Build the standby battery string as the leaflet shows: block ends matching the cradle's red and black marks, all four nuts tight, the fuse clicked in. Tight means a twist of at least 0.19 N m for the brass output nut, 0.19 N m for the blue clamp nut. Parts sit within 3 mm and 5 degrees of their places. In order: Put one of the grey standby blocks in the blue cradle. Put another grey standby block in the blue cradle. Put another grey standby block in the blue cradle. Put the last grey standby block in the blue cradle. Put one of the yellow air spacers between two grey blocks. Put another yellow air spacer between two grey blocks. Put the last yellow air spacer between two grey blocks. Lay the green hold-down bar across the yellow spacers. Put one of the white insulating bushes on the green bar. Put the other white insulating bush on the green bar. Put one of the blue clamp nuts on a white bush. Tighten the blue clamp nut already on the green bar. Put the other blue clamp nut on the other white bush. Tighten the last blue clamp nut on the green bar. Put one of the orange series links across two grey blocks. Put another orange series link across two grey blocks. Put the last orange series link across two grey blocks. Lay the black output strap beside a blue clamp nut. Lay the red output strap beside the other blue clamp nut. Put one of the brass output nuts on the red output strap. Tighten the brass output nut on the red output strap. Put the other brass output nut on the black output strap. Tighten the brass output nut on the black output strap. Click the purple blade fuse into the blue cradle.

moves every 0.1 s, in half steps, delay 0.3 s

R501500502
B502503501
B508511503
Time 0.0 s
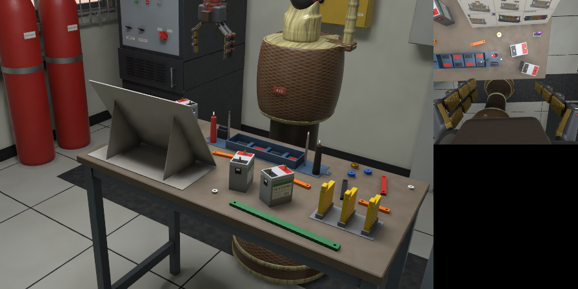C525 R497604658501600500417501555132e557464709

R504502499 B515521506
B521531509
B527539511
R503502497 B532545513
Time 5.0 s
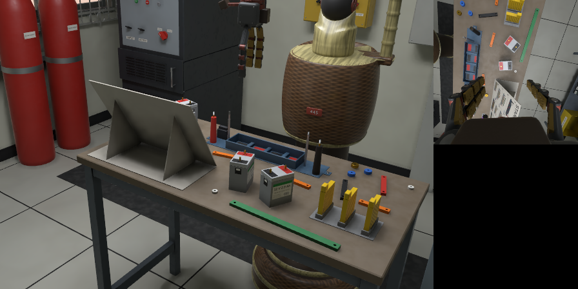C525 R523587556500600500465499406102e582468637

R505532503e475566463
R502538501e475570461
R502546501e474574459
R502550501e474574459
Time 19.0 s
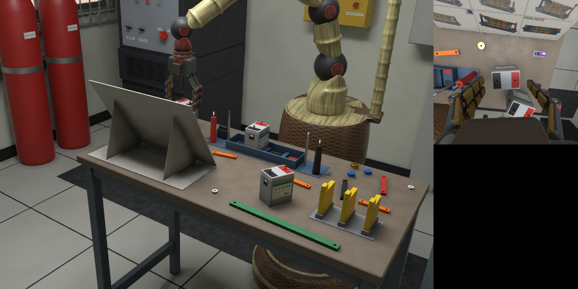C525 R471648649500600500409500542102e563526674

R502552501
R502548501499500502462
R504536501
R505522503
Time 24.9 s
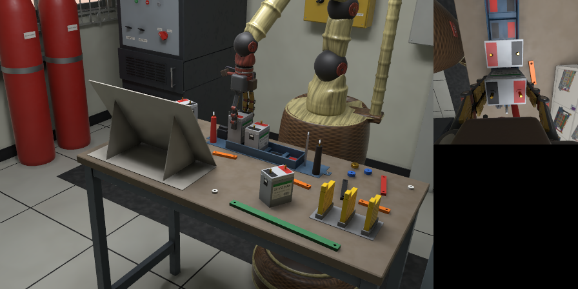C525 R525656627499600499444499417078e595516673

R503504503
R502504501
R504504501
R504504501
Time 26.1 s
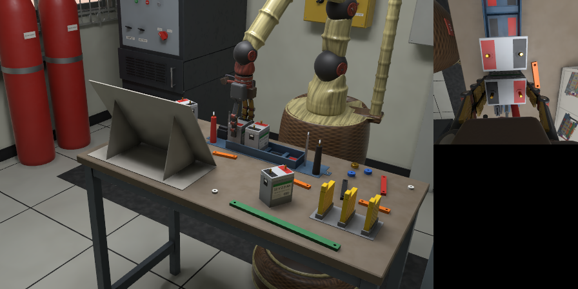C525 R525663627499600499444499417078e591518671

hold
R502504501501500502512
R502502501
R502500501
hold
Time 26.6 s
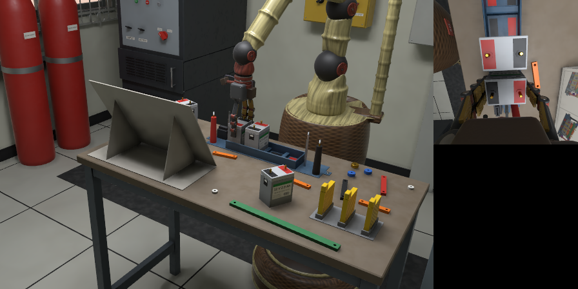C525 R525663627500600499444499417078e591518670

hold
R505500503
hold
hold
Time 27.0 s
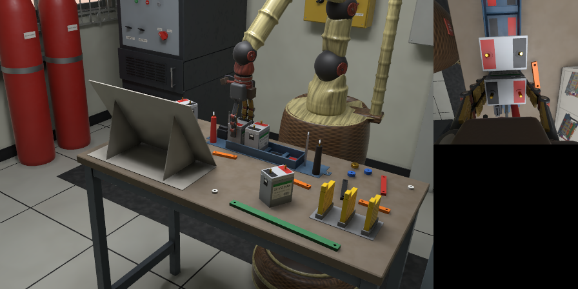C525 R525663627499600499444499417085e591518670

hold
hold
R502484501
R502466501
R503434503
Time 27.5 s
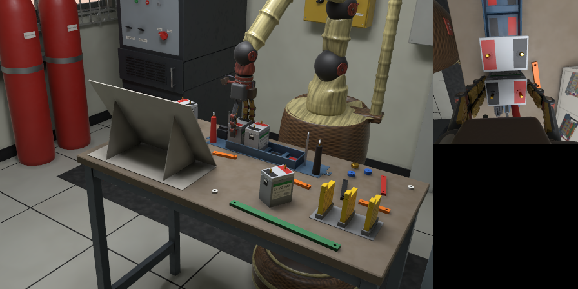C525 R525663627499600499444499417090e591518670

R503410497500500500512
R511404470502504499500
R518414437503506497500
R524444404503510497500
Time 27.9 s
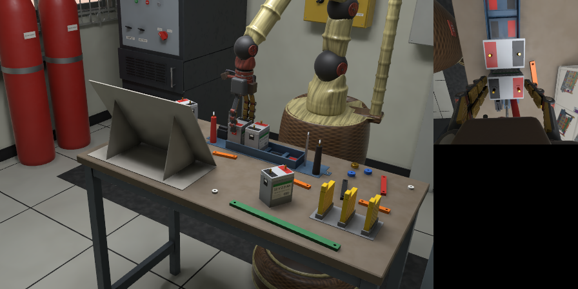C525 R525653627499600499444498417090e598514675

R529474384501516498500
R533492377499520498500
R535494377498522501500
R537494376496524501500
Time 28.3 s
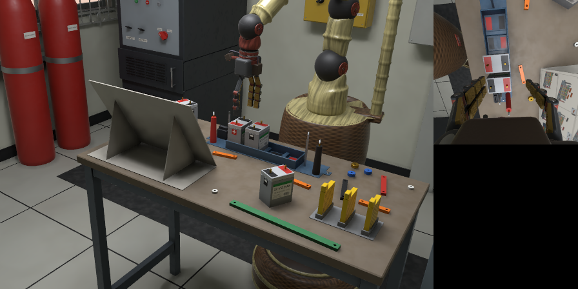C525 R529638612500600501439501421102e600513671

R536494374496526501500
R534496375498526499500
R534498375498524499500
R534498375496522501500
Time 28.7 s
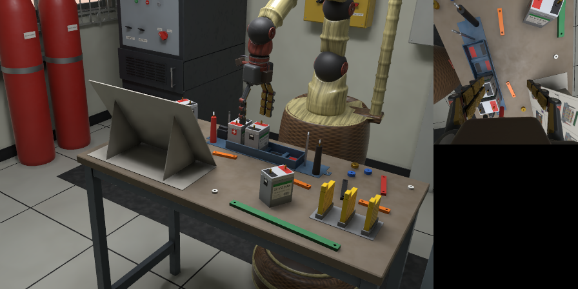C525 R535637584499600501426500433102e596516658

R536498374496518501500
R535504378496514499500
R533520385498510499500
R523542417498506501500
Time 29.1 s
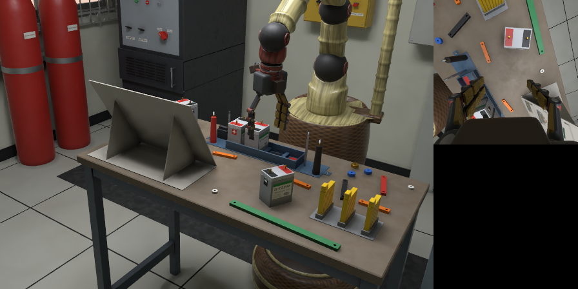C525 R542636557499600502415500447102e593522641

R516558452
R509550481
R505534496
R505516503
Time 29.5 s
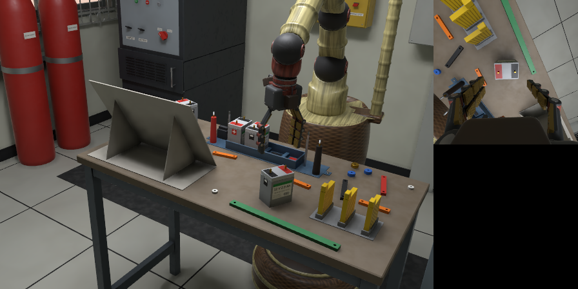C525 R547642536500600502412501453102e591531627

hold
hold
R502502501
hold
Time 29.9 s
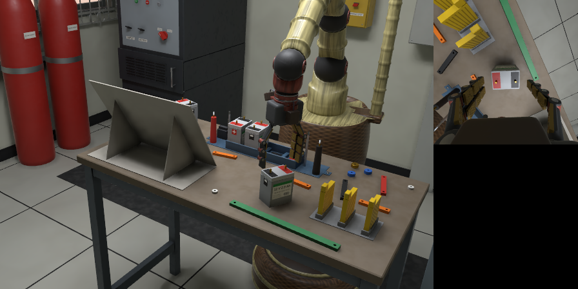C525 R548648535500600501412500453102e591532626

R502500501
hold
hold
R503508503
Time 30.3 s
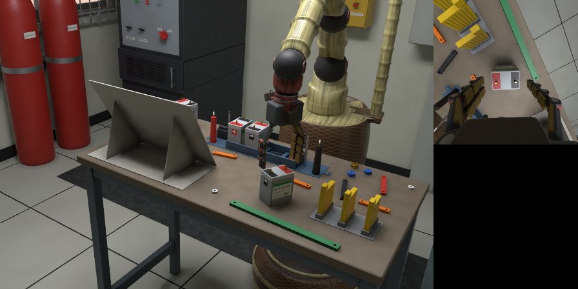C525 R548648535500600501412500453102e590532626

R503522503498500501500
R503538503
R502546501
R502550501
R502546501500502500462
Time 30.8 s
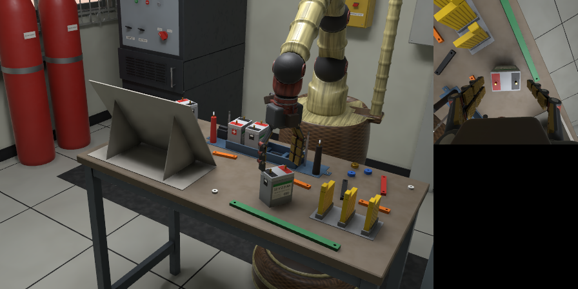C525 R548653535500600500412500453102e590534625

R504536501
R505522503498500501500
R503508503
R502502501
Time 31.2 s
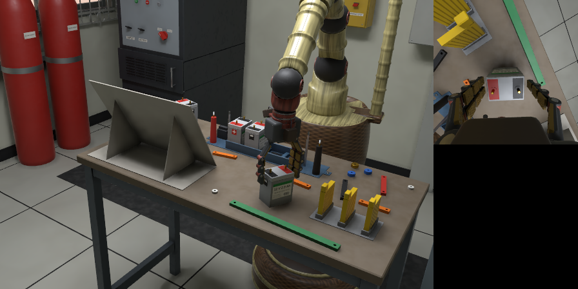C525 R548663535500600500411500454102e588538621

hold
hold
R502498501
hold
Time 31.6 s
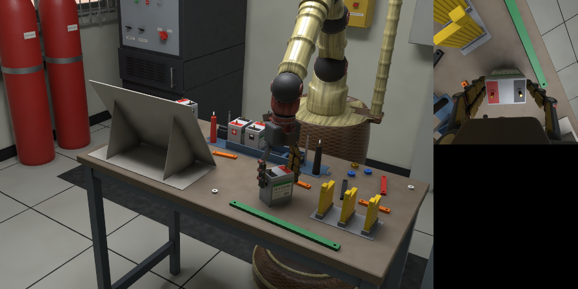C525 R548664535500600500412500453087e588538621

hold
hold
hold
R503490503
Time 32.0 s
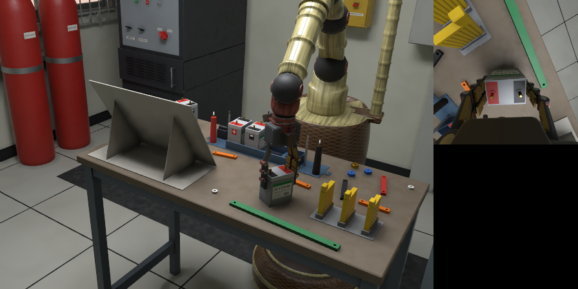C525 R548664535500600500412500453078e588538621

R503480503
R502466501
R505454503
R510436520500498500500
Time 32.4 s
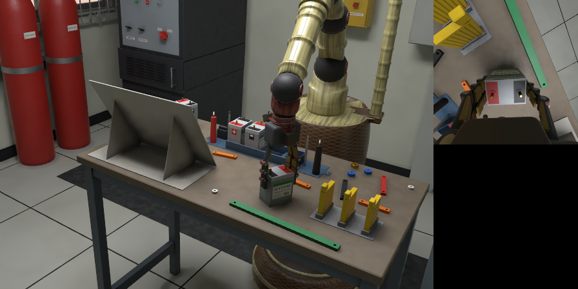C525 R548664535500600500412500453078e588537622

R513428542502494499500
R513434569501488502500
R513454594501482502500
R510468605502476499500
